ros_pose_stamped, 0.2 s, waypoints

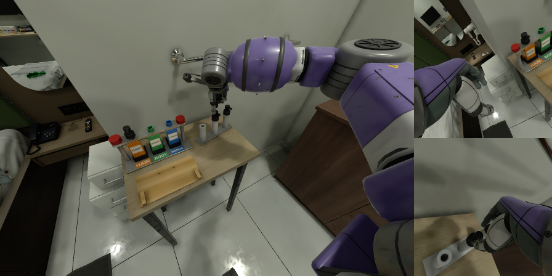R 598 -304 142, 3 -2 -100, 72 -70 3, 20, tips 15 22 124, 15 71 125, 7 44 74, -10 41 66. L 445 239 222, 1 0 -100, -100 -1 -1, 47, tips 15 -16 125, 24 -78 126, 6 -78 125, -10 -40 66. Base. Head -29 45. Camera 184 -39 455, 62 -34 -70, -48 -88 0
right_pose: {position: {x: 0.5981, y: -0.3043, z: 0.1419}, orientation: {x: 0.921, y: 0.390, z: 0.009, w: 0.013}}
right_gripper: {position: 0.0202}
right_thumb: {thumb_x: 0.0154, thumb_y: 0.0224, thumb_z: 0.1244}
right_index: {index_x: 0.0154, index_y: 0.0713, index_z: 0.1251}
right_middle: {middle_x: 0.0066, middle_y: 0.0437, middle_z: 0.0739}
right_ring: {ring_x: -0.0099, ring_y: 0.0406, ring_z: 0.0661}
left_pose: {position: {x: 0.4448, y: 0.2388, z: 0.2223}, orientation: {x: -0.709, y: 0.705, z: -0.003, w: 0.002}}
left_gripper: {position: 0.0470}
left_thumb: {thumb_x: 0.0152, thumb_y: -0.0159, thumb_z: 0.1247}
left_index: {index_x: 0.0239, index_y: -0.0779, index_z: 0.1256}
left_middle: {middle_x: 0.0062, middle_y: -0.0779, middle_z: 0.1251}
left_ring: {ring_x: -0.0098, ring_y: -0.0402, ring_z: 0.0660}
base: {forward: 0.0000, left: 0.0000, turn_left: 0.000}
head: {pan: -0.499, tilt: 0.781}

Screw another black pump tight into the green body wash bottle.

right_pose: {position: {x: 0.5981, y: -0.3043, z: 0.1289}, orientation: {x: 0.920, y: 0.392, z: 0.009, w: 0.013}}
right_gripper: {position: 0.0200}
right_thumb: {thumb_x: 0.0155, thumb_y: 0.0221, thumb_z: 0.1244}
right_index: {index_x: 0.0153, index_y: 0.0715, index_z: 0.1251}
right_middle: {middle_x: 0.0065, middle_y: 0.0438, middle_z: 0.0739}
right_ring: {ring_x: -0.0099, ring_y: 0.0406, ring_z: 0.0666}
left_pose: {position: {x: 0.4447, y: 0.2390, z: 0.2223}, orientation: {x: -0.709, y: 0.705, z: -0.003, w: 0.002}}
left_gripper: {position: 0.0474}
left_thumb: {thumb_x: 0.0148, thumb_y: -0.0153, thumb_z: 0.1247}
left_index: {index_x: 0.0238, index_y: -0.0784, index_z: 0.1256}
left_middle: {middle_x: 0.0062, middle_y: -0.0775, middle_z: 0.1250}
left_ring: {ring_x: -0.0098, ring_y: -0.0401, ring_z: 0.0655}
base: {forward: 0.0000, left: 0.0001, turn_left: 0.000}
